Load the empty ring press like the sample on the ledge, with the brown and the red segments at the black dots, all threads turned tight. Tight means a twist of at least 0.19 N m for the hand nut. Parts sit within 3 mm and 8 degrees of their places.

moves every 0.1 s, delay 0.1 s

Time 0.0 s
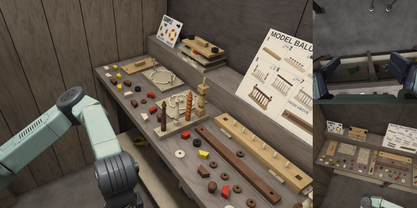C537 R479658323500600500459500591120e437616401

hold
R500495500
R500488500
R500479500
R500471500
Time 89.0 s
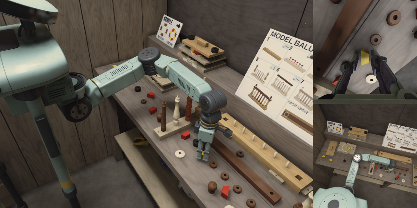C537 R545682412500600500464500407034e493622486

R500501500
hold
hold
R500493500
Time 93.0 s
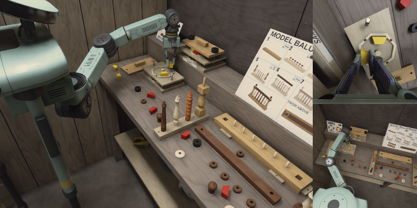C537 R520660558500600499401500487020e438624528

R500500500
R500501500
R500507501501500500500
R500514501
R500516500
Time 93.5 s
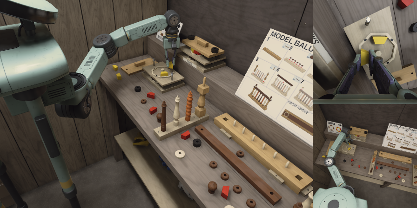C537 R520662558500600500401500487020e438624528

R500514500
R500511500
R500508500
R500506500
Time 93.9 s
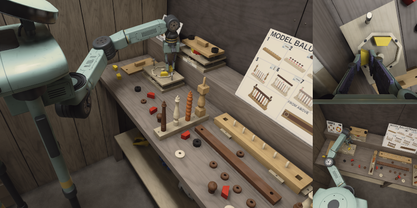C537 R520668558500600500401500487020e437627529

R500504500
R500503500
hold
hold
R500501500500500500510
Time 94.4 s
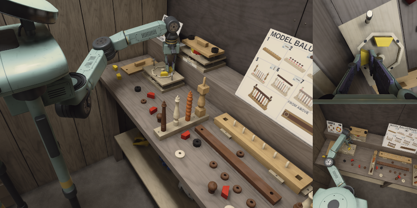C537 R520669558500600500401500487020e436628529

R500501500500500500509
hold
hold
hold
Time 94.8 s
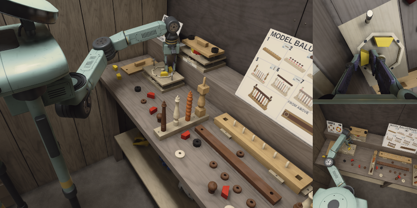C537 R520670558500600500401500487029e436628529

hold
R500496500
R500489500
R501481494500501500506
R502476484500502500500
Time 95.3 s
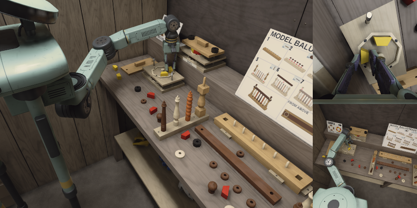C537 R520667558500600500401500487029e436627529

R504474471500504500500e497477494
R505477458500506500500e496476494
R506480450500507500500e497482495
R507482445499507500500
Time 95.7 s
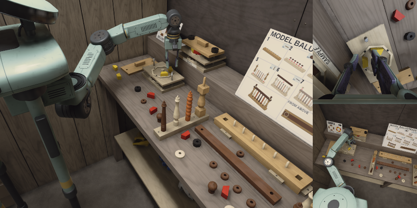C537 R521657544500600501400500494035e436619527

R507483444499507500500
R507484444499508500500
R507484444499508500500
R507484443500508500500
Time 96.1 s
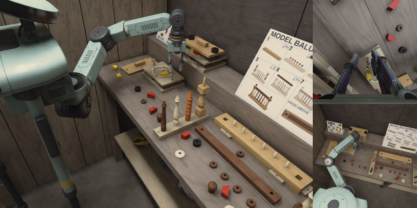C537 R524649520501600501400501505035e437614525

R507484444500508501500
R507484442499508501500
R507485444499507500500
R507485444499507500500e526494487
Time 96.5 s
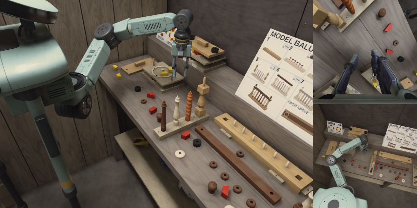C537 R527643496500600501401500516035e444609521

R507485444499508500500
R507486443499508500500
R507489443500508500500
R507492443500508500500
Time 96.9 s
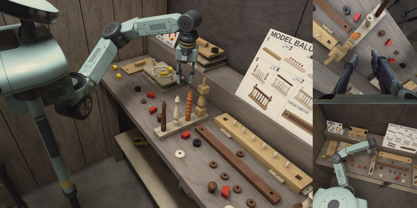C537 R530637475500600501403500526035e454605515

R507498447499508500500
R506505453499509500500
R505516463499511500500
R504528472499513500500
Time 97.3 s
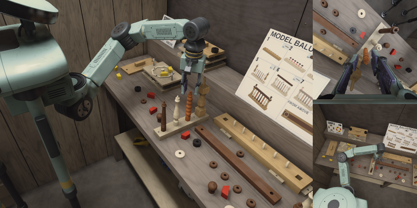C537 R533636452500600501407500537035e466602506

R502539480500516500500
R499549484500519500500
R497552488499519500500
R495550491499518500500
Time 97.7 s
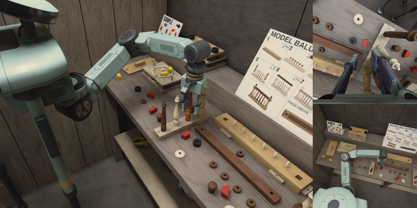C537 R534655442500600501421499561035e472610505

R495542494500516500500
R495533497500513500500e499511506
R496522499499508499500e496502504
R497513500499505499500
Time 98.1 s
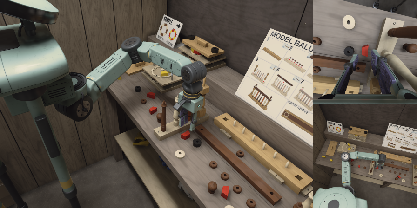C537 R532670440500600501434499575035e474620508

R498506500500502500500
hold
hold
hold
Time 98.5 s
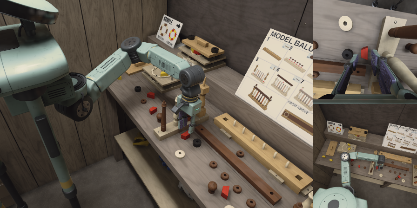C537 R531674439500600500438500578035e474620509

R501507499500501500500
R501514499499501500500
R501517499
R500516500
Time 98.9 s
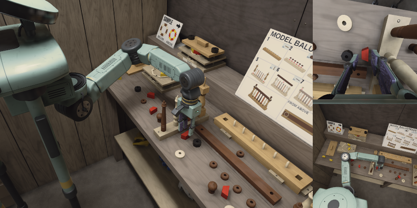C537 R531677439500600500439500579035e474622509

R500512500
R500508500500500500465
R500505500
R500503500
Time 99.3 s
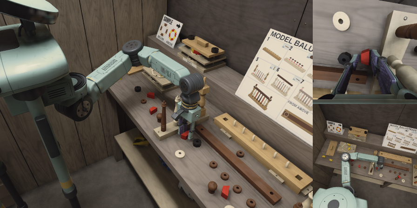C537 R531683439500600500439500579032e474624510

hold
hold
R500493500
R500484500
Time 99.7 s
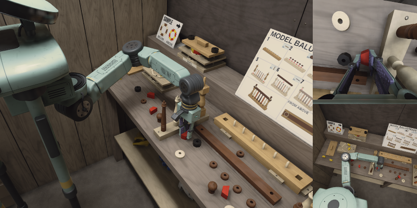C537 R531683439500600500439500579020e474625510

R501472500500499500500
R502463501500497500500
R502454503500495500500
R502447506500494501500
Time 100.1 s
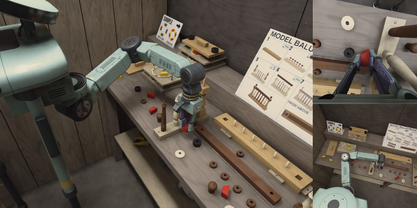C537 R531672439500600499437501578020e474619509

R501444508500493501500
R500443510500493500500
R498447514501493500500
R496454518501494500500
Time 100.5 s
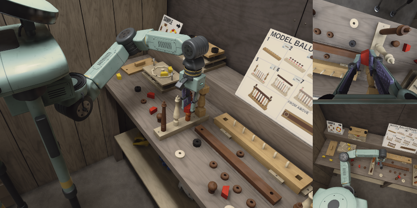C537 R532646443500600499429501570020e470609506

R494466525500495500500
R491478532500496501500
R488491542
R486502548501499500500
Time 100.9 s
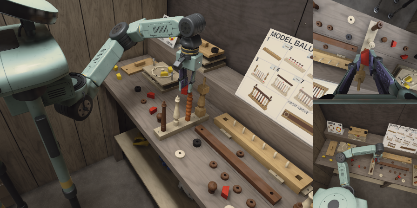C537 R529633455500600499424501565020e464603508

R486509553e467511525
R486512555500499500500
R486514555
R486515554e469514518
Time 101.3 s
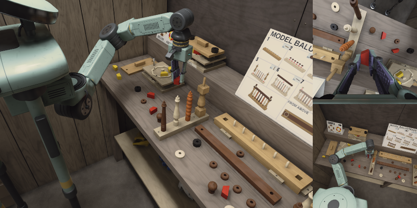C537 R522636478501600499423501564020e451608518

R487516554501499501500e465503513
R487515554e466501510
R487514554e470508510
R486516555500499500500e472513510
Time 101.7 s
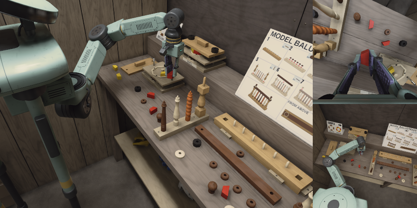C537 R517642498500600500423500564020e437611524

R486516554e472502505
R486515554501499500500e475500503
R486514555e480506504
R487516555501499500500e485512505
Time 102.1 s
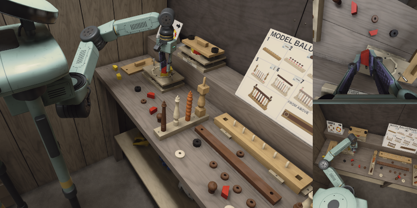C537 R510650524500600499422500563020e425614527

R487516554
R487515553501499500500
R488514550
R490513544501499500500
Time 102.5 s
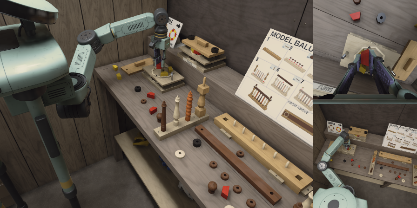C537 R505655544500600499422500562020e420619529

R491510537
R494507527500499499500
R497505516
R499503509
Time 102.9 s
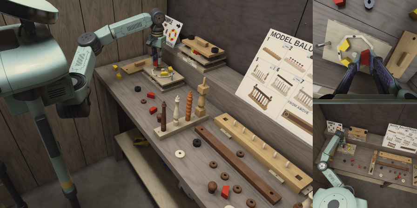C537 R501660561500600499421501561020e420623530

hold
hold
hold
hold
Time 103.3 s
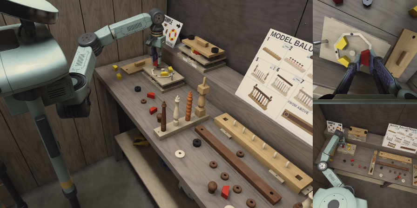C537 R501661563500600499421501561020e420623530

R498506500501500501500
R497513499
R498515499
R500514500
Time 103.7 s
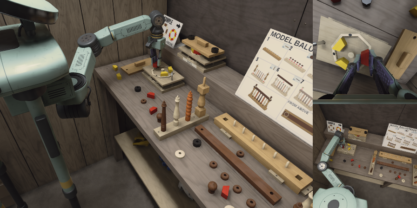C537 R500664562499600500421499561020e419624530

R500511500
R500509500
R500506500
R500504500
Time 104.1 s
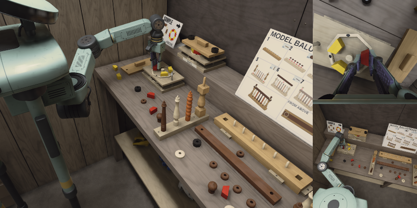C537 R500669562499600500421499561020e418626531

R500502500
hold
hold
R500500500500499500510
R500500500500500500509
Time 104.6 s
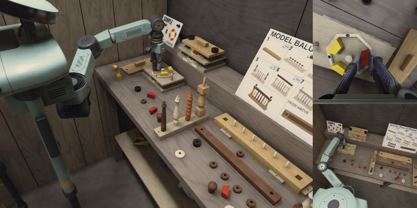C537 R500669562499600500421499561020e418627531

hold
R500500500500500500500
R500499500
R500492500
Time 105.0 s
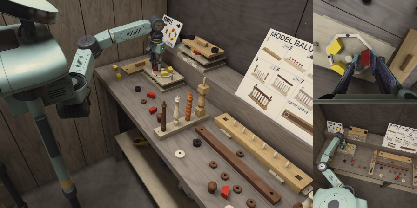C537 R500669562499600500420499561029e418627531

R498485501500499500500
R490483504500495500500
R481487508500489500500
R470494513500484500500
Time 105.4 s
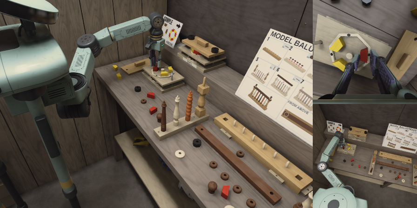C537 R499664563499600500418499558029e417625531

R461500516500479500500
R454505519500475500500
R449509521500472500500
R449511522500471500500
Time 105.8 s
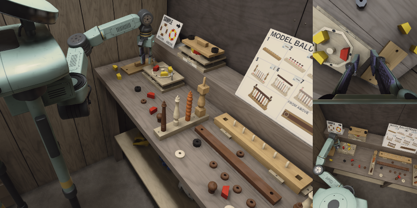C537 R486663568500600500407499536029e405624529

R448511522500471500500
R448511521500472500500
R447512522500472500500
R452511520500473500500
